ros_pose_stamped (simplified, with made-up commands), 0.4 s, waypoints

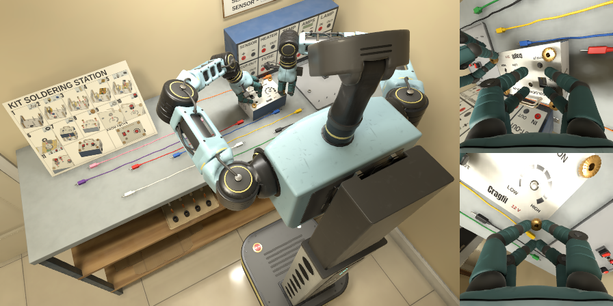R 475 -179 88, -6 -6 -100, 70 -71 1, 12, tips 19 -14 131, 19 14 131, -19 5 131, -19 -6 131. L 519 -49 94, -6 -49 -87, 10 86 -50, 23, tips 19 20 132, 19 -20 131, -19 -19 131, -19 20 132. Base. Camera -211 353 963, 51 -20 -84, -43 -90 -5
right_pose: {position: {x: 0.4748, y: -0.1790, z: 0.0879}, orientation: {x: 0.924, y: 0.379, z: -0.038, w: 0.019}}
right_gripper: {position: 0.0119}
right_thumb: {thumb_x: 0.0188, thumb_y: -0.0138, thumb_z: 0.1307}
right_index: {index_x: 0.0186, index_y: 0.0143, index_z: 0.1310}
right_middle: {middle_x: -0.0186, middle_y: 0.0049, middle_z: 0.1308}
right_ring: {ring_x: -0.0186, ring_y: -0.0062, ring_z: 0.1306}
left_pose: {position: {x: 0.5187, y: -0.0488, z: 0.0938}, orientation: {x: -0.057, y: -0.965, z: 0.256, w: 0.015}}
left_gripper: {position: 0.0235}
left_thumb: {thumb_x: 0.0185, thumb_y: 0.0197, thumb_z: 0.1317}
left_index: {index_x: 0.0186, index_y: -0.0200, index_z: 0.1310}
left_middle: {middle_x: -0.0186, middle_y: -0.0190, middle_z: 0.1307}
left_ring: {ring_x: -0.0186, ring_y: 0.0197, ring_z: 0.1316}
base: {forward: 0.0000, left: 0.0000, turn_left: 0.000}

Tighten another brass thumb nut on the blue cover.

right_pose: {position: {x: 0.4705, y: -0.1638, z: 0.0869}, orientation: {x: 0.997, y: -0.066, z: -0.044, w: -0.004}}
right_gripper: {position: 0.0000}
right_thumb: {thumb_x: 0.0188, thumb_y: -0.0132, thumb_z: 0.1306}
right_index: {index_x: 0.0186, index_y: 0.0130, index_z: 0.1306}
right_middle: {middle_x: -0.0186, middle_y: 0.0040, middle_z: 0.1303}
right_ring: {ring_x: -0.0186, ring_y: -0.0053, ring_z: 0.1301}
left_pose: {position: {x: 0.5178, y: -0.0484, z: 0.0802}, orientation: {x: -0.060, y: -0.964, z: 0.257, w: 0.017}}
left_gripper: {position: 0.0412}
left_thumb: {thumb_x: 0.0185, thumb_y: 0.0376, thumb_z: 0.1341}
left_index: {index_x: 0.0186, index_y: -0.0200, index_z: 0.1311}
left_middle: {middle_x: -0.0186, middle_y: -0.0192, middle_z: 0.1307}
left_ring: {ring_x: -0.0186, ring_y: 0.0357, ring_z: 0.1341}
base: {forward: 0.0000, left: 0.0001, turn_left: 0.000}
